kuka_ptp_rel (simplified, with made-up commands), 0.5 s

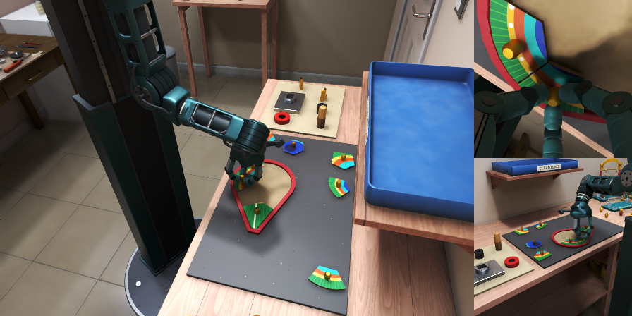R joints -18 -4 87 41 -107 80, 239 128 42, -23 -5 -97, 58 -81 -10, 12, tips 0 -14 152, 13 8 152, -12 7 152. Torso joints 836. Base. Camera 763 -339 723, -57 49 -66, 69 72 -6

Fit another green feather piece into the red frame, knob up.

PTP_REL {A1 -0.03, A2 -0.04, A3 0.38, A4 0.08, A5 -0.24, A6 0.26}
GRIP(19.9)
SET_thumb({thumb_x 0.0, thumb_y -4.2, thumb_z -0.4})
SET_index({index_x 3.2, index_y 2.3, index_z 0.5})
SET_middle({middle_x -4.6, middle_y 2.5, middle_z 0.1})
